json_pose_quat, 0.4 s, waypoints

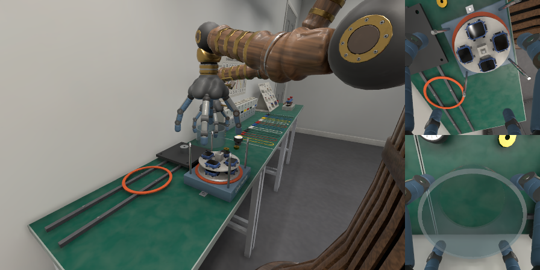R 655 -311 881, 0 0 -100, 71 71 1, 165, tips 0 -93 180, 93 0 179, 0 92 180, -92 0 179. L 471 29 1008, 0 0 -100, -90 -44 0, 191, tips 0 105 179, 105 1 179, 0 -105 180, -105 0 179. Camera 155 545 1205, 51 -79 -34, -84 -55 1
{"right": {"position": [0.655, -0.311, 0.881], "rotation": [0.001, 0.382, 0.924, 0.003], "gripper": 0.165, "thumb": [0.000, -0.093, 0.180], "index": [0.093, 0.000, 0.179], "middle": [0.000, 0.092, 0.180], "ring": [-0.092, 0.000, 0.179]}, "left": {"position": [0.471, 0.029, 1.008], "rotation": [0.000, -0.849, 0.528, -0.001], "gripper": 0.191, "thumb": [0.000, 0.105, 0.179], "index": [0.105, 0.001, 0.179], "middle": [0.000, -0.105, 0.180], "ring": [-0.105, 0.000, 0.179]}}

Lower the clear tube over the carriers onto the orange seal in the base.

{"right": {"position": [0.656, -0.311, 0.919], "rotation": [0.000, 0.378, 0.926, 0.003], "gripper": 0.150, "thumb": [0.000, -0.064, 0.181], "index": [0.047, 0.000, 0.178], "middle": [0.000, 0.049, 0.178], "ring": [-0.045, 0.000, 0.177]}, "left": {"position": [0.555, 0.090, 0.990], "rotation": [0.004, -0.894, 0.449, -0.001], "gripper": 0.190, "thumb": [0.000, 0.104, 0.179], "index": [0.105, 0.000, 0.179], "middle": [0.000, -0.105, 0.179]}}
